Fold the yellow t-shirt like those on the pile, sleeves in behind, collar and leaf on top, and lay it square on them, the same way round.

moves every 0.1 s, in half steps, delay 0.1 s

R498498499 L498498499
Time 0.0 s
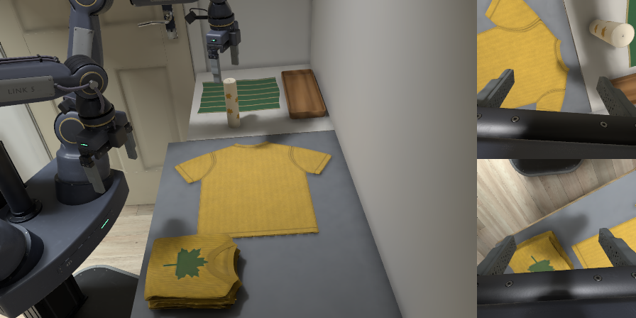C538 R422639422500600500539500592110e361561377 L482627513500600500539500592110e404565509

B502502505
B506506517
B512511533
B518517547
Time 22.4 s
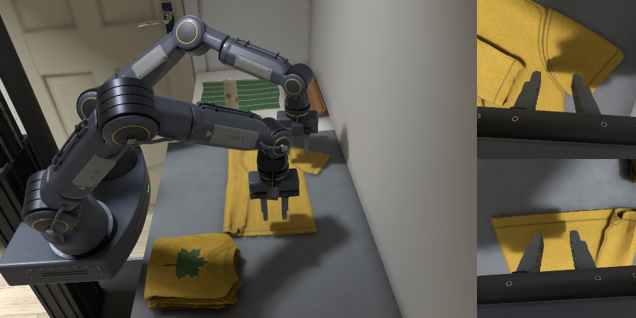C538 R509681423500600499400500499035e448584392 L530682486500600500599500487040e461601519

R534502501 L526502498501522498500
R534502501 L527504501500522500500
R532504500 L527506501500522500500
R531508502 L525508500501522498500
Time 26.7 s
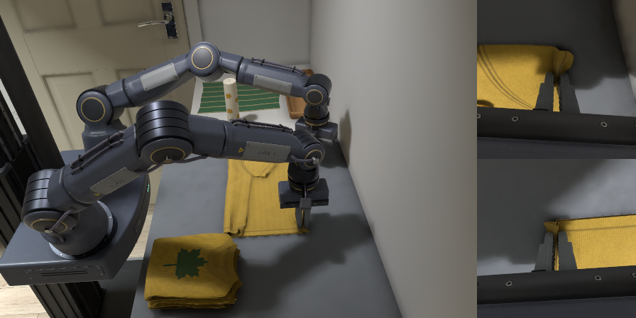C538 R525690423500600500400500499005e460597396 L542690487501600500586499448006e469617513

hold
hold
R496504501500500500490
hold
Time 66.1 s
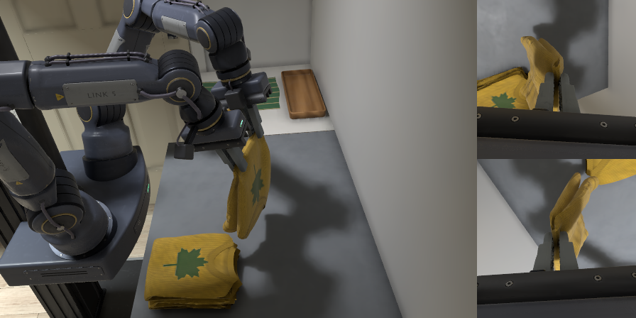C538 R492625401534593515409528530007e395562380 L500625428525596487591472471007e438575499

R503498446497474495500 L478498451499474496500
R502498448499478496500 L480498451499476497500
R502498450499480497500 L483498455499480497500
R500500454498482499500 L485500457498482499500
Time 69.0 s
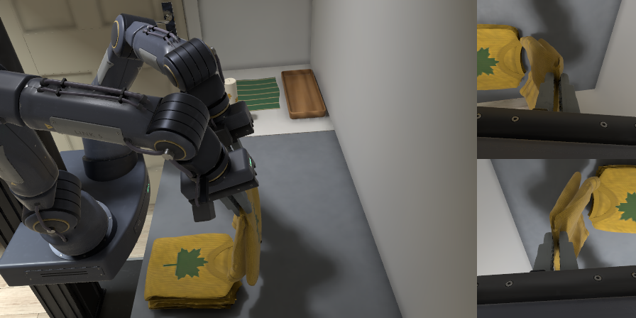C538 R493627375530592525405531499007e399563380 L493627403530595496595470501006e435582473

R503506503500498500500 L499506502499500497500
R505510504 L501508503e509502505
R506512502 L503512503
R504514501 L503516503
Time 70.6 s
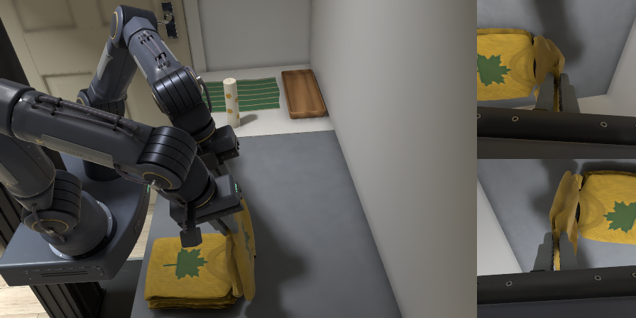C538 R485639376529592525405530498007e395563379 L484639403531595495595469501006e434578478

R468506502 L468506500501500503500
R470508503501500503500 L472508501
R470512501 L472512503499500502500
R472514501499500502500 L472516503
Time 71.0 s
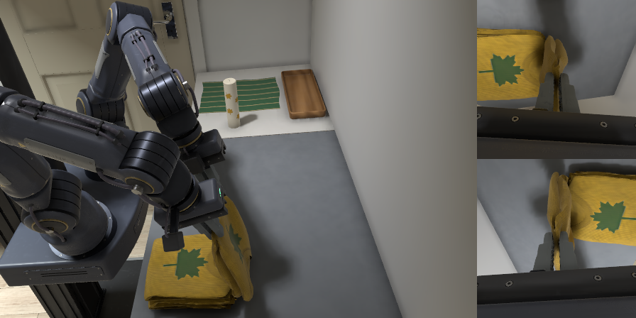C538 R478641376528593525404529499007e389563378 L477641403529596496596471501006e432576478

R474518502499498504500 L474518502499500502500
R474520502 L474520502501498504500
R474520502499500502500 L474520502
R474520502 L475520500499500502500
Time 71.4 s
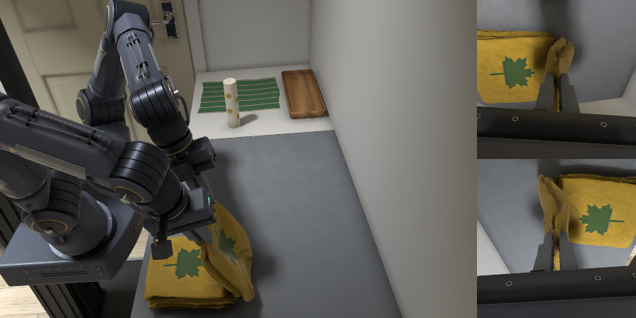C538 R473645375526593525404527498007e386563378 L472645403527596496596473501006e431575479

R474518502499500504500 L476518503499500502500
R477518501 L476520503499500502500
R476520503501500503500 L475520500499500502500
R476520503501500503500 L476520503499500502500
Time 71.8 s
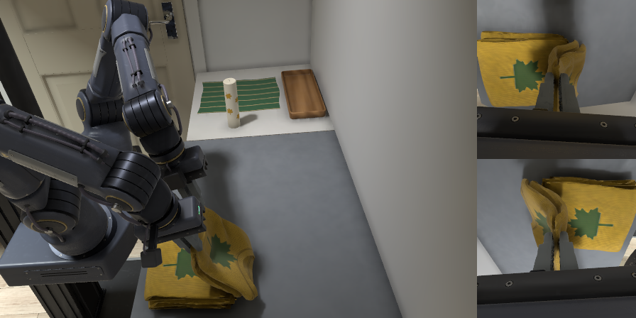C538 R468650375524594525403526498007e383563378 L467650403526596495597474501006e430575479

R474520502 L476520503499500504500
R477520501499500502500 L476520503
R477520501 L477522501501500503500
R476520503499500502500 L477522501
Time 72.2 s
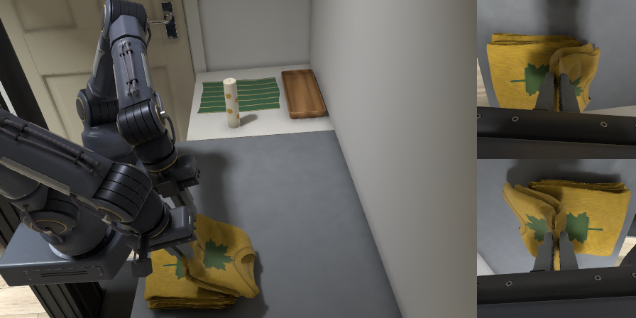C538 R463655375523594525403524498007e382564378 L462655403524597495597476501006e429575479

R476520503499500504500 L476520503499500502500
R476522503 L476520503499500504500
R477522501499498504500 L476522503
R477520501 L477522501499500504500
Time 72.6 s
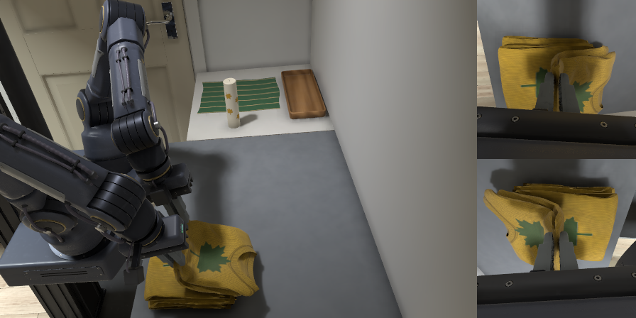C538 R458660375521595525403522498007e380564378 L457660403522597495598478501006e429575478

R477520501501500504500 L479520501501500504500
R479520501 L479520501501500504500
R478520503499500504500 L477520501499500504500
R476518503499500504500 L476518503499500504500
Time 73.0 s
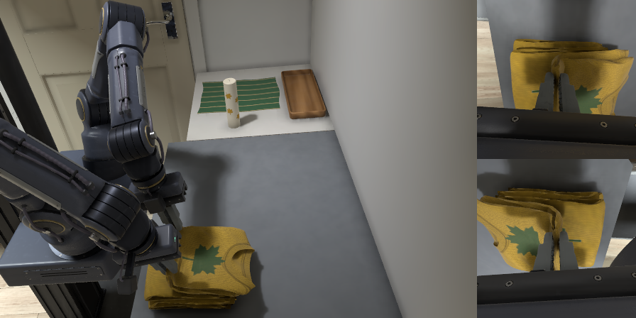C538 R453665375519595525402520498007e381564378 L452665403519598495598481501006e429575476

R477516501501500504500 L478516503501500504500
R479514501501500504500 L480514502
R482512503499500504500 L481514500499500504500
R485510501499500504500 L483510501
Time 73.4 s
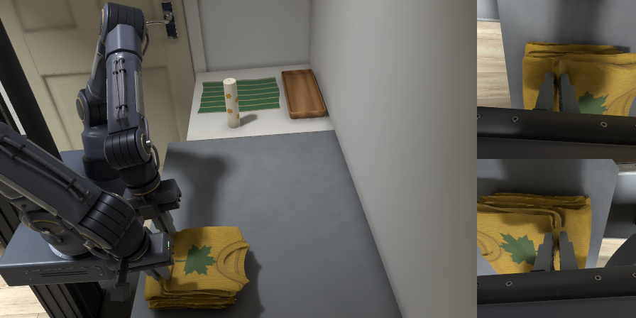C538 R448669375516596525401516498007e381563378 L448669403517598495599483501006e429576475

R485508501 L485508501499500504500
R489506501499500502500 L489506503
R491504501499500502500 L491504503501500503500
hold
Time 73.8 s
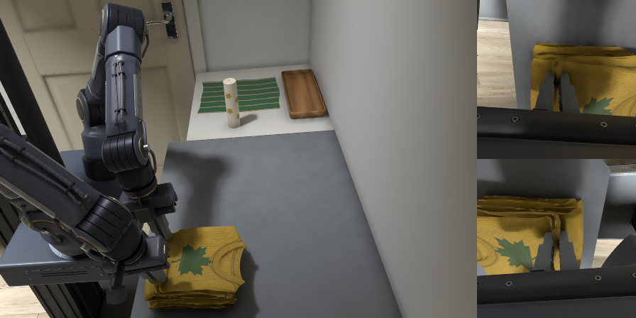C538 R446671375514596525401515498007e381563378 L445671403514599495599486501007e429576475

hold
hold
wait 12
R497498501
R497496501 L497498501
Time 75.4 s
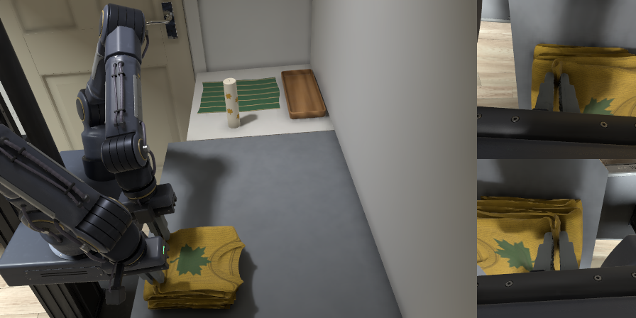C538 R445671375513596525401514498007e381563378 L445672403514599495599486501006e429576474

R497494501 L497494501
R495492503 L496492501
R493490502 L491492501
R491492501 L489494501
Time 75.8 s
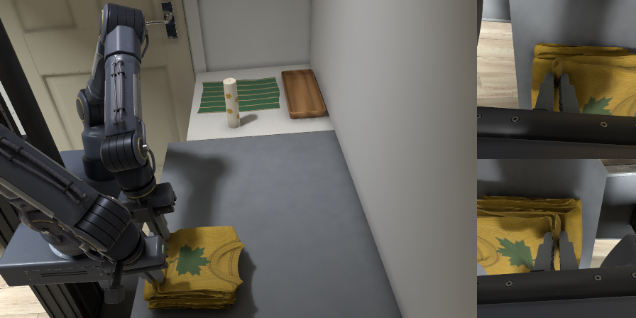C538 R445670375513596525401514498007e380564378 L444671403514599495599486501006e429576475

R491496501 L491496503
R491498503 L491498503
R491498503 L489498501
R491498501 L491498501
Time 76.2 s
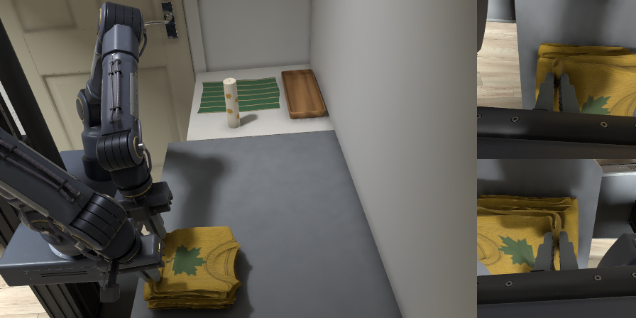C538 R443670375513596525401514498007e377564379 L442670403514599495599486501006e428576475

L493498502
R496500501
hold
L499500502
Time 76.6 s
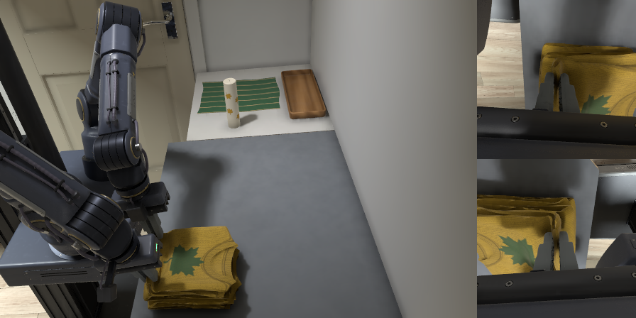C538 R442670375513596525401514498007e376564379 L441670403514599495599486501006e427575475

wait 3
R497498503 L497498503
R495498503500500500506 L495500503500500500506
R493500502 L493500502
R493500502500500500512 L491500501500500500512
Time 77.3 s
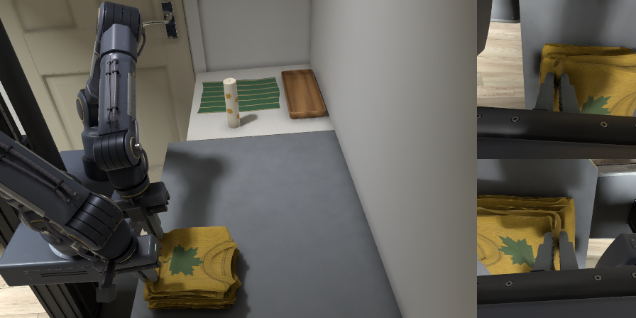C538 R442670375513596525401514498007e376564379 L441670403514599495599486501006e427575475

R493500502e491504495 L491500501
R491500501500500500511e491504495 L491500501498500499512
R491498501 L491498501
R491498501500500500505 L493498502500500500506
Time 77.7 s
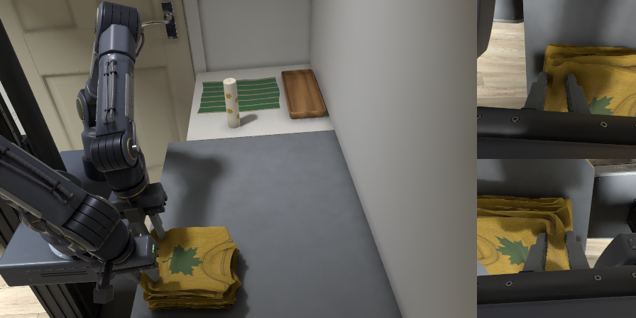C538 R441670375513596525401514499025e374565378 L439670403514599495599486501024e427575474

R493500502 L493500502
R493500502500500500506 L491500501500500500506
R491500501 L491500501
R491500501500500500506 L493500502500500500506
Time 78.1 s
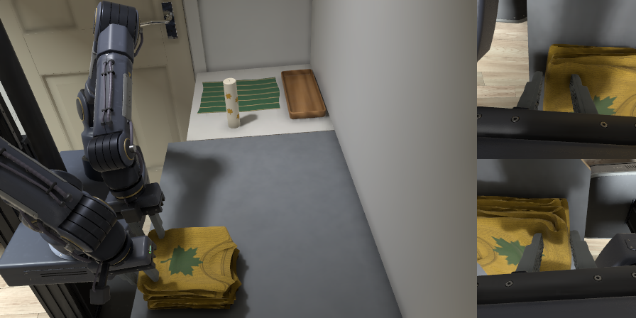C538 R439670375513596525401514499036e373565378 L438670403514599495599486501036e426575474

L496500501
hold
hold
hold
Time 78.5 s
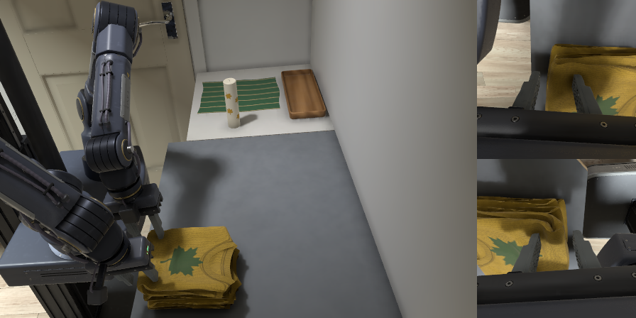C538 R438670375513596525401514499042e372565378 L437671403514599495599486501042e426575474

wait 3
R499492502 L499490504
R499486502 L499480504
R497480501 L497470503
R498474499 L497464503
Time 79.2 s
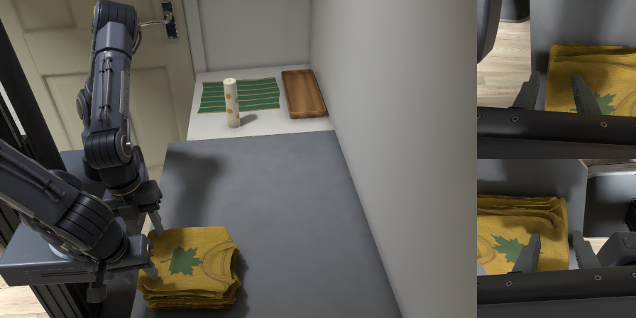C538 R439668375513596525401514498042e371565378 L437668403514599495599486501042e425574475

R498468499 L498456506
R499464497 L501448511
R497462495 L505442523
R499460491 L508442534
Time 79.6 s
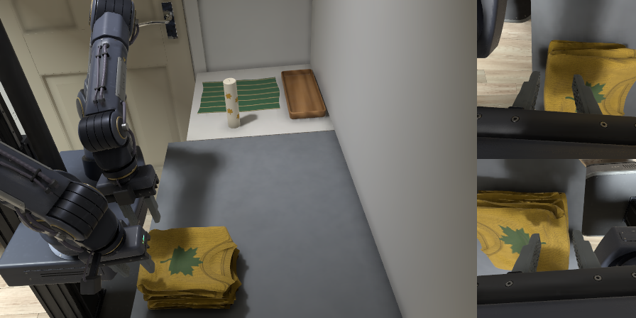C538 R438661374513596525401514499042e366566379 L437658404514599495599486501042e424571479

R498458487497504503500 L511446544500498500500
R497458482494508504500 L512454548501496503500
R494460479494510504500 L508464551501494504500
R493462477494510504540 L507474551501494504540
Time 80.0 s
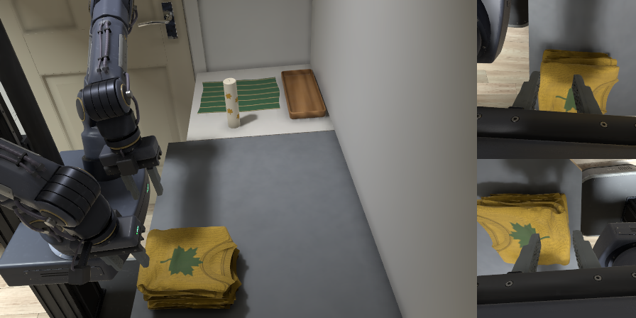C538 R438652370512597522401512502042e362568380 L440646414513599495599487503042e422567490

R494466473492510506540 L503478554503494505540
R495470471492512506540 L503480554503494505540
R494474473492512506540 L505482556501494504540
R493474470492510506539 L504482558501494503540
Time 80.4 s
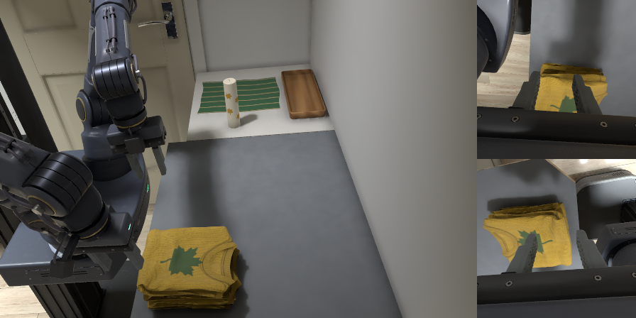C538 R437645364510598516401508510059e360568381 L441642425509600497599491507049e420564500

R491478470494510506500 L503482560501494503534
R492478466494512506500 L503484562501496504500
R493480464492512504500 L502486566503496505500
R491480463492510504500 L503488568503494505500
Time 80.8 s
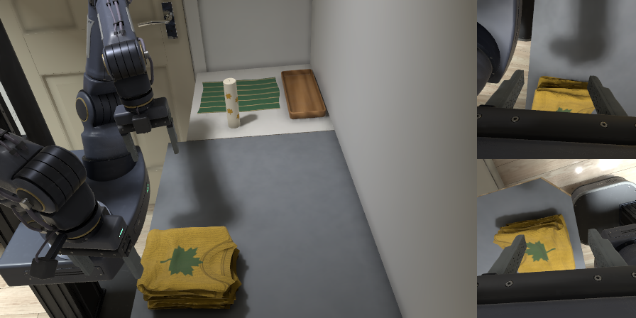C538 R436641356507599510402505518082e361567382 L442638439506600498599494511090e415562511

R488482460492510506500 L500490570501494504500
R488484458494510506500 L500492571501494504500
R490488459494510506500 L500492570503494505500
R492490461492510504500 L502494566
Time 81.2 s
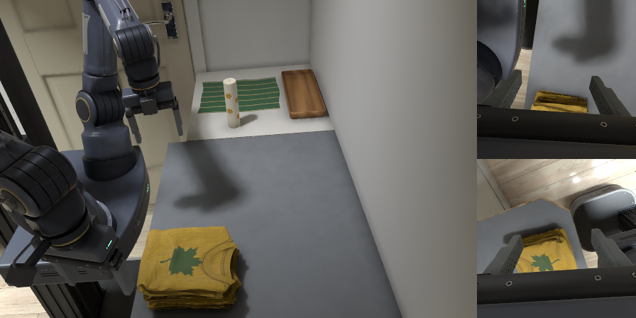C538 R433637347503600505403502526091e364566382 L442636454503600499599497516090e408561522

R492492468494508504500 L498496556501496503500
R492494472495506503500 L496498549501496503500
R493496477495506503500 L500500538
R494496485 L500500525
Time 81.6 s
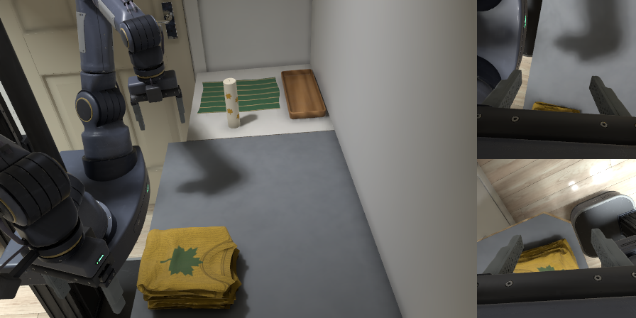C538 R432636340501600500405500531091e367565382 L442636466501600499598499518090e400562530

R496498492 L499498515
hold
hold
L497500501500498500500
hold
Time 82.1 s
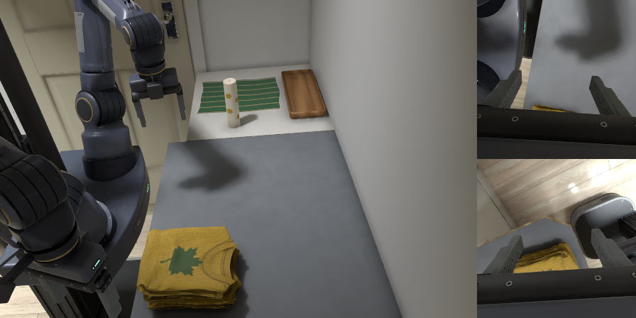C538 R431635338500600500405500532091e368565382 L442636468501600500598499518090e398562531

hold
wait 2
L500500500
L502500501
hold
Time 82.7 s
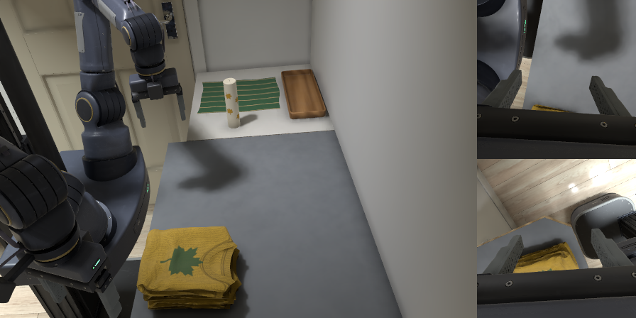C538 R432635338500600500405500532091e368565382 L442636468501600500598499519090e398562531

hold
hold
hold
hold
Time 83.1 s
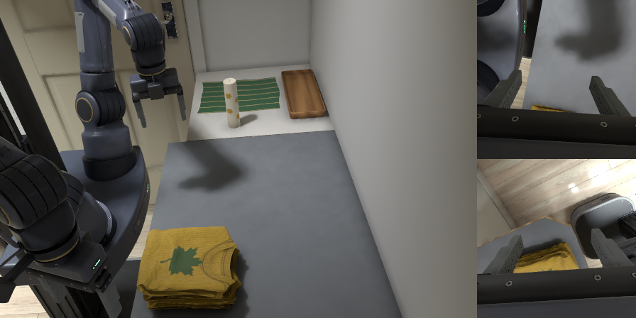C538 R432635338500600500405500532091e368565382 L442636468501600500598499519090e398562531

hold
hold
hold
hold
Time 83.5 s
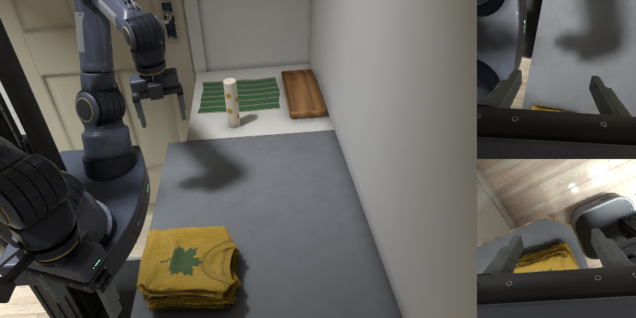C538 R432635338500600500405500532091e368565382 L442636468501600500598499519090e398562531

done
